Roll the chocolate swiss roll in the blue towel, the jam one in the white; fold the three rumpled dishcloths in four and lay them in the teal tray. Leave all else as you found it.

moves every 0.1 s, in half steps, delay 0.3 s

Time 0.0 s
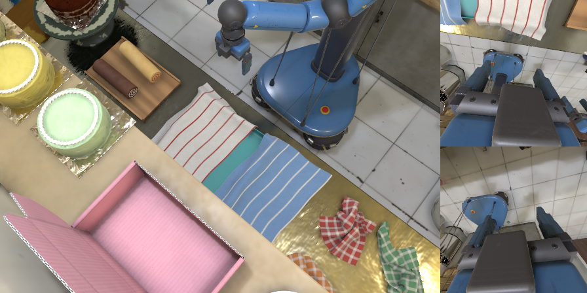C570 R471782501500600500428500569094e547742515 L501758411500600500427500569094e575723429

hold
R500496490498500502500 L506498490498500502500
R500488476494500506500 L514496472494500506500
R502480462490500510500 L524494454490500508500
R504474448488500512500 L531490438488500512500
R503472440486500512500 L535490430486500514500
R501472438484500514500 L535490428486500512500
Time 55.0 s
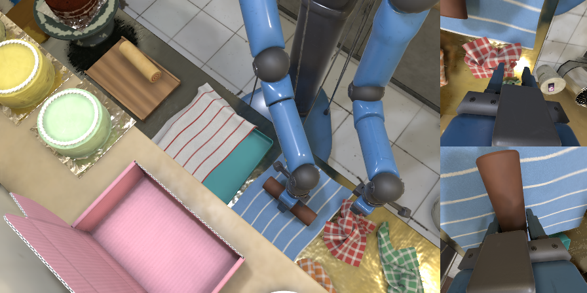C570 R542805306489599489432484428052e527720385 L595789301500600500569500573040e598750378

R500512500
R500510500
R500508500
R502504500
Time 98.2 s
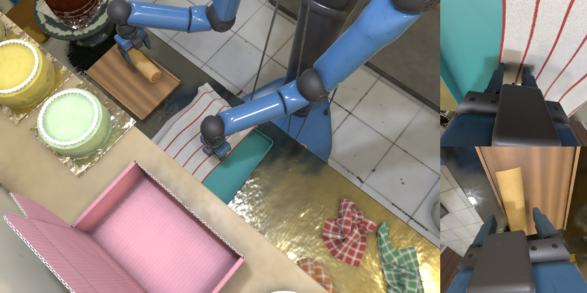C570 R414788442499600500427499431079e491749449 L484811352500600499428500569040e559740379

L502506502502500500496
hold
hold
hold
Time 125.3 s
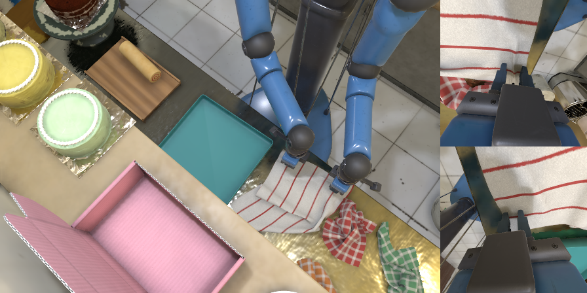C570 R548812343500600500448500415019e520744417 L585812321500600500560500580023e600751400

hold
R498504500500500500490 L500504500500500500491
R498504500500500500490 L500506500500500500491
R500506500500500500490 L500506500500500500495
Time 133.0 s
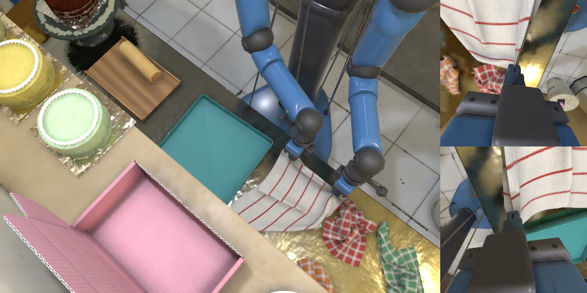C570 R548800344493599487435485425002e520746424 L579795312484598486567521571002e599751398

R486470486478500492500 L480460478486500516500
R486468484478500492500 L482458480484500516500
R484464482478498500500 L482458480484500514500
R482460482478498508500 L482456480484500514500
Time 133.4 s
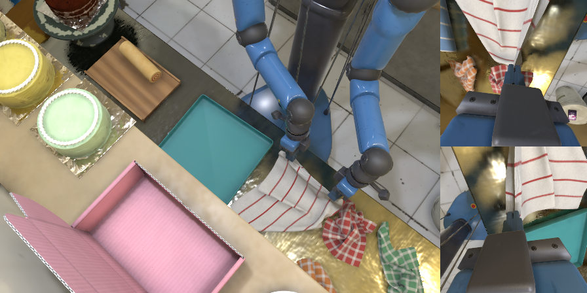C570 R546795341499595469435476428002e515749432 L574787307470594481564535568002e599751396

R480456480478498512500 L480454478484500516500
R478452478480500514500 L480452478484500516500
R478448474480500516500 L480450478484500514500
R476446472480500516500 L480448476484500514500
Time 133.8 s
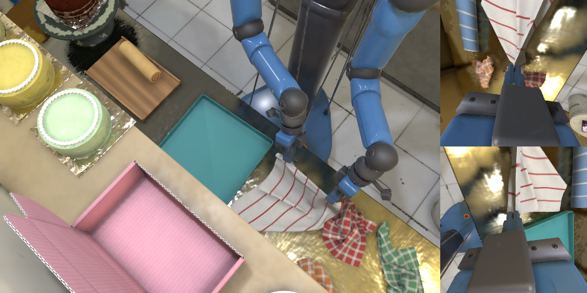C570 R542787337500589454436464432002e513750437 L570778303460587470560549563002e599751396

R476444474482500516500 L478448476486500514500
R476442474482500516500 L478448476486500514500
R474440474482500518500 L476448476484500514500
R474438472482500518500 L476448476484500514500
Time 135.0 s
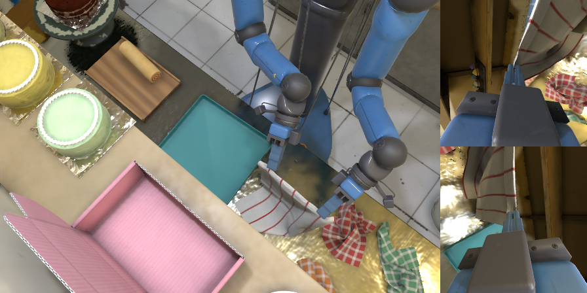C570 R526750320474559424457422455002e515749432 L555745286438559448540581543002e598751386

R472444470490500510500 L476452476492500508500
R472442470490500510500 L478452476492500506500
R474444472492500508500 L478452476492500506500
R474444474492500506500 L478452478494500508500
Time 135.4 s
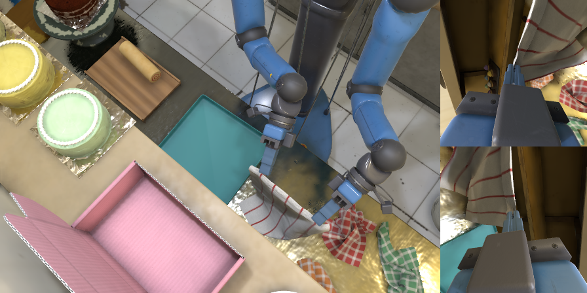C570 R519737313470550419463416461002e515747427 L550734281435551444535586537002e597750379

R476448476492500506500 L480454480494500506500
R480454480492500506500 L482458482494500506500
R486464484494500506500 L486468486
R488474488496500504500 L492478490496500502500
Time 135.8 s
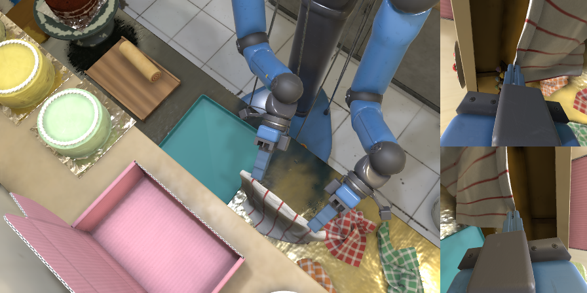C570 R513725307467543416468411467002e516745419 L545724275432545441530589533002e595748371

R494484494 L496488496
L500494500498500502500
L500498502
hold
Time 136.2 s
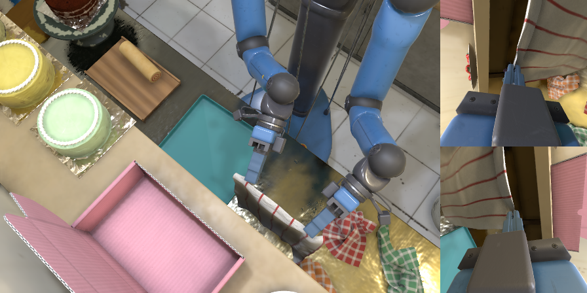C570 R509717303466538414472409470002e516743415 L541717272431541440528591530002e593746365

hold
hold
hold
hold
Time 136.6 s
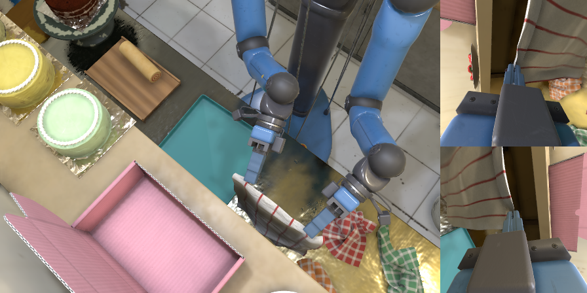C570 R509716303466538414472409471002e516743414 L541716272431540440527592529002e593746366

hold
hold
hold
hold
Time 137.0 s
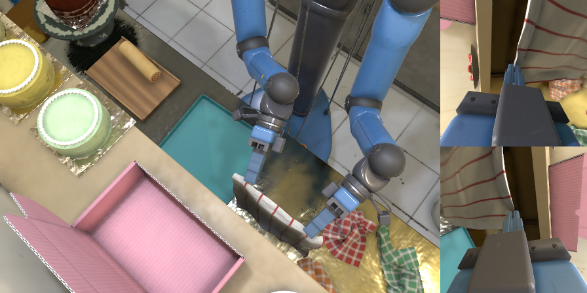C570 R509716303466538414472409471002e516743414 L541716272431540440527592529002e593746366

hold
hold
hold
hold
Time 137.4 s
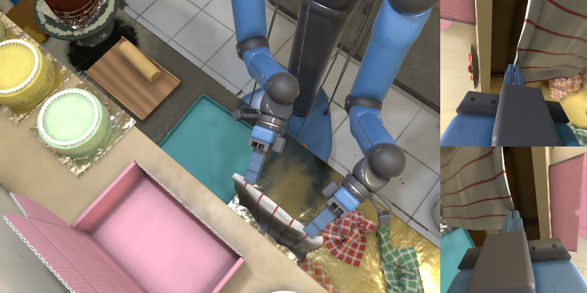C570 R509716303466538414472409471002e516743414 L541716272431540440527592529002e593746366

hold
hold
hold
hold
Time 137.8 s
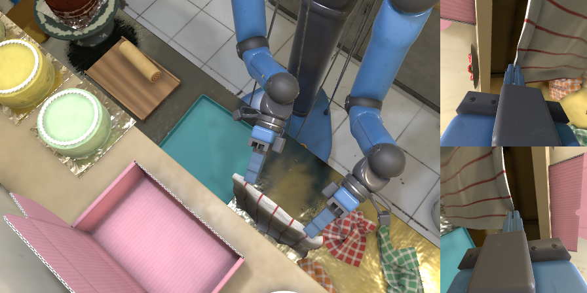C570 R509716303466538414472409471002e516743414 L541716272431540440527592529002e593746366

hold
hold
hold
hold
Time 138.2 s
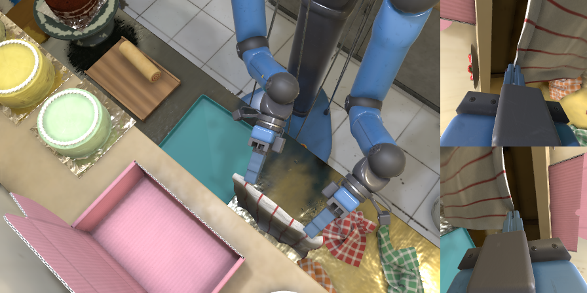C570 R509716303466538414472409471002e516743414 L541716272431540440527592529002e593746366

hold
hold
hold
hold
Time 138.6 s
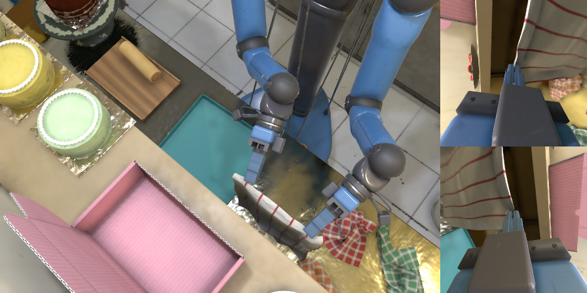C570 R509716303466538414472409471002e516743414 L541716272431540440527592529002e593746366

hold
hold
hold
hold
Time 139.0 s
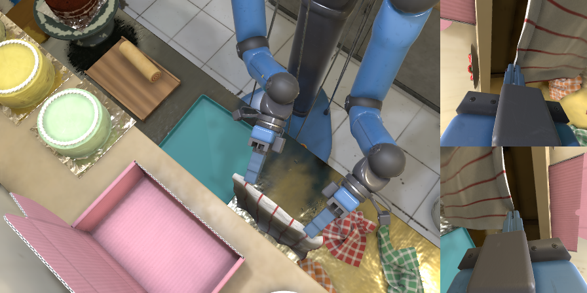C570 R509716303466538414472409471002e516743414 L541716272431540440527592529002e593746366

R492502492 L492502492
R484506482 L484506482500498498500
R476512472500498498500 L476512472500496496500
R470518468502498496500 L470518468502494496500
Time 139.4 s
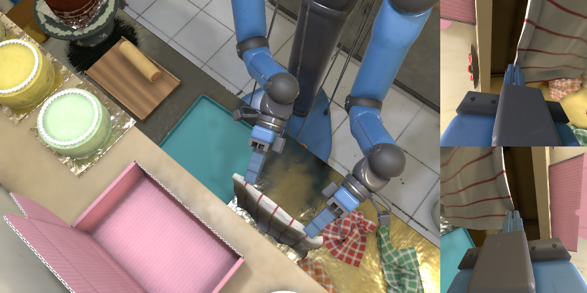C570 R509716303466538414472409471002e516743414 L541716272431540440527592529002e593746366

R470524468504498496500 L470522468502496496500
R474530474504498496500 L476528474504500496500
R492534494506500494500 L494534492506500494500
R512536514506500494500 L512538512506500494500
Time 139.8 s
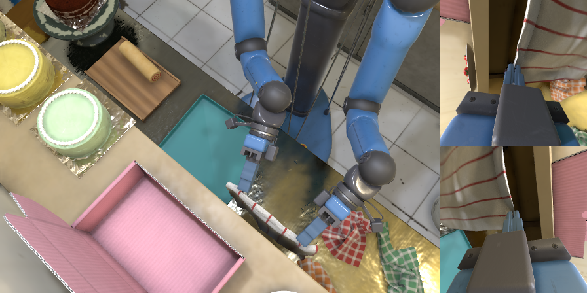C570 R505719297467539414471409470002e514742412 L536719267433542438528591530002e591745363

R524538526506500494500 L524540526506500494500
R528540530508500494500 L528538530508500494500
R528540530508500494500 L526538530508500492500
R524540526508500492500 L524540528508500492500
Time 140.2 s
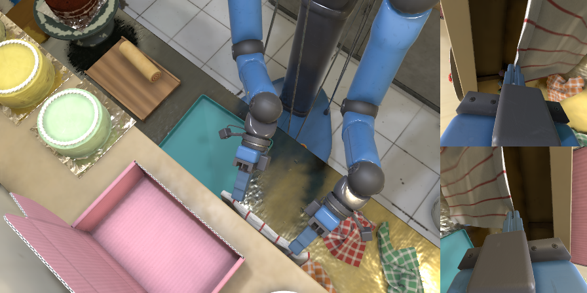C570 R502726295469544416467412466002e512742412 L534727264435547440532588534002e590745362

R524538526508500492500 L524540526508500492500
R524538526508500492500 L526538526508500492500
R526536528508500492500 L526536526508500494500
R526536528508500492500 L526536528508500492500
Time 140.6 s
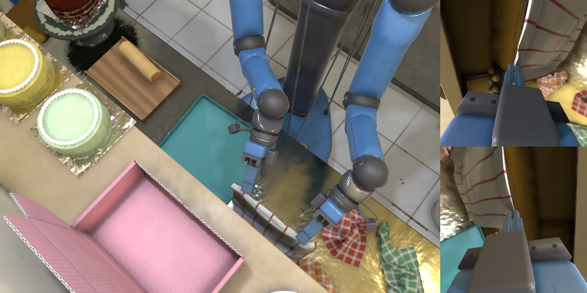C570 R508735301472550418463416461002e513745418 L540735271438554443537584539002e593747369

R526536528510500492500 L526538530508500490500
R526538528510500492500 L526538528510500490500
R526538528512500490500 L524538528512500490500
R526540528512500488500 L524536526512500490500
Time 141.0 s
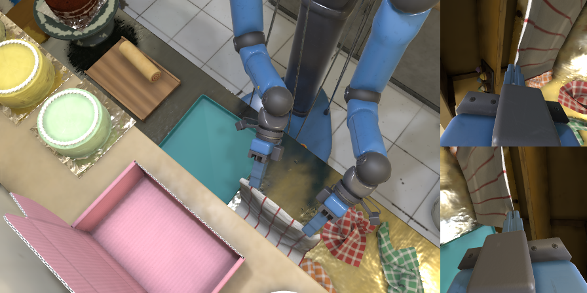C570 R514744307475557422458421456002e514746423 L546744276441561446542579544002e595749375

R526538528512500488500 L526538528512500488500
R526538528514500488500 L528538528512500488500
R526536528512500488500 L526538528512500488500
R526538530512500490500 L526538528514500488500
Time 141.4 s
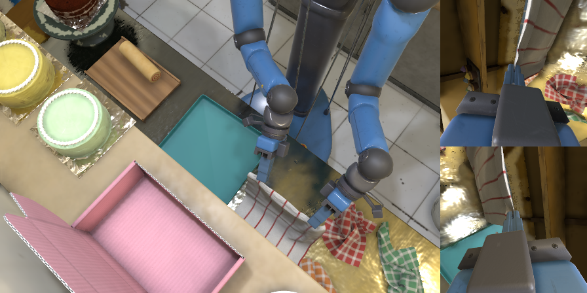C570 R520752313479565427452428450002e514747427 L551752282446569451547572550002e596750380

R526538530512500490500 L526538530514500488500
R526538528512498488500 L526538530512500488500
R526538528514500486500 L528538528512500488500
R526538528516500486500 L526538528514500486500
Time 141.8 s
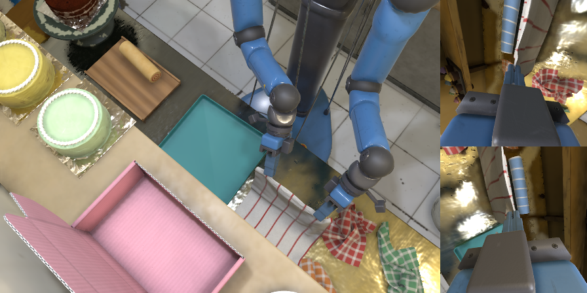C570 R525761319485573433446437444002e514748430 L557761289453578458554563557002e597750384

R526538528516500486500 L526538528516500486500
R526538528516500486500 L526538528516500486500
R528538528514500486500 L528540528516500486500
R528538530514500486500 L526538528516500486500
